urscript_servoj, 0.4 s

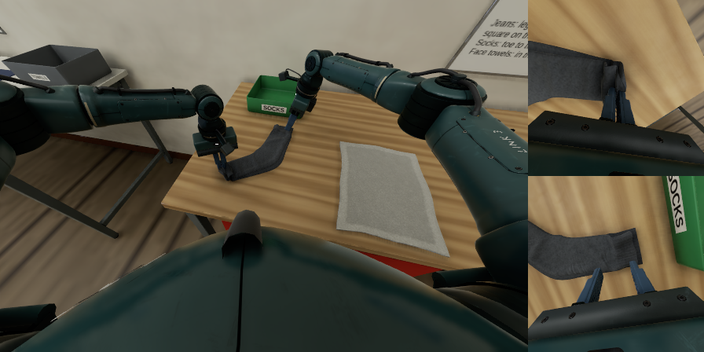R joints 87 20 -93 46 101 -73 -43, 647 -150 888, 11 25 -96, 92 -38 1, 48. L joints 92 25 -106 88 93 -77 -102, 488 97 857, -1 3 -100, -26 97 3, 4. Torso joints 358. Base. Head -5 52. Camera 104 -6 1279, 61 -5 -79, -9 -100 0
servoj([1.5130, 0.3502, -1.6225, 0.8097, 1.7633, -1.2710, -0.7535]) # right
rq_move(143) # right
servoj([1.6135, 0.4295, -1.8456, 1.5383, 1.6157, -1.3453, -1.7821]) # left
rq_move(245) # left
set_torso([0.358])
set_base([0.000, 0.000, 0.0000])
set_head([-0.0855, 0.9091])

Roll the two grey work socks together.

servoj([1.6242, 0.2368, -1.8776, 1.3613, 1.6442, -1.5107, -1.7737]) # left
rq_move(240) # left
set_base([0.000, 0.000, 0.0001])
